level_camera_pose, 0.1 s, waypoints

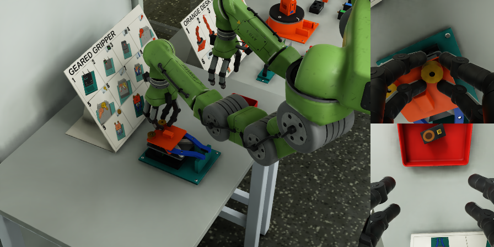R 122 1139 1489, 0 100 0, -48 0 -88, 80, tips 18 -48 147, 18 48 147, -18 48 147, -18 -48 147. L -76 1191 1325, 0 100 0, 83 0 56, 12, tips 18 14 146, 18 -14 146, -18 -14 147, -18 14 147. Base. Camera 2130, 0 67 74, 100 0 0
R530785622500600500452500412080t500500500i500500500m500500500r500500500 L481798581500600500583500556012t500500500i500500500m500500500r500500500 B500500500

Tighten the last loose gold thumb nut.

R530785622500600500453500412080 L481798581500600500564500577012t500499500 B501500501
